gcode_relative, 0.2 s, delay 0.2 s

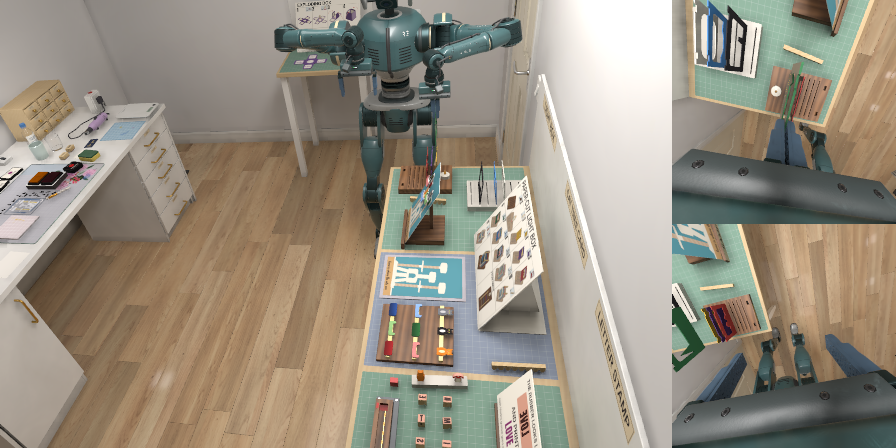R 407 -88 408, 0 0 -100, 0 -100 0, 110. L 419 192 310, 5 3 -100, 0 -100 -3, 2. Base. Camera 2141 245 1283, -73 -22 -65, -17 98 -13

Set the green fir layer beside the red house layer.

T2 G91 G1 X-4.5 Y-13.6 Z-41.1 A-0.1 B-0.1 C0.0 S3.4
